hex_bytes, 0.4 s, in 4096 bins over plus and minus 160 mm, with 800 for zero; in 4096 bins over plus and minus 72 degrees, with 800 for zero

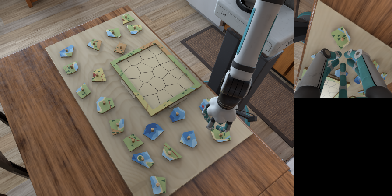R 251 803 393, 0 100 0, -99 0 -15, 24, tips 0 -20 146, 18 -6 146, 11 16 147, -12 16 147, -18 -6 146. Base. Camera 907, -1 85 53, 100 1 0

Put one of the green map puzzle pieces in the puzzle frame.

8F765F9F57FE7FF782DA5800800800800800800800800800800800800800800800800800800
